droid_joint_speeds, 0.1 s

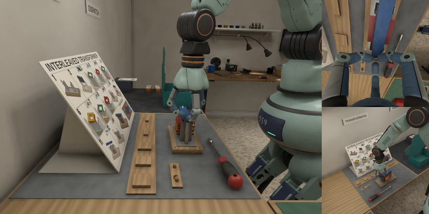R joints -17 26 111 -5 35 -133, 420 136 102, 0 0 -100, -90 45 0, 13, tips 0 -14 132, 13 7 133, -13 7 133. Torso joints 264. Base. Camera 575 658 311, -13 -94 -31, -99 13 3

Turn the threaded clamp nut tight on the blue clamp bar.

[0.00, 0.00, 0.00, 0.00, 0.00, 0.00, 0.91, 0.000, 0.000, 0.000, 0.000, 0.000, 0.000, 0.000, 0.000, 0.000, 0.000, 0.000, 0.000, 0.00]
